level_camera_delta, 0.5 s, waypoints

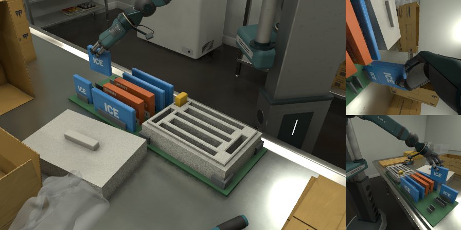R -253 516 1054, -57 74 36, -53 0 -85, 12, tips 15 32 124, 21 59 126, 4 59 125. Base. Camera 745, 1 60 80, 100 -2 0

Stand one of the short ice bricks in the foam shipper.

R500500499500500500488t502522492i499484494m500492496 B590507591
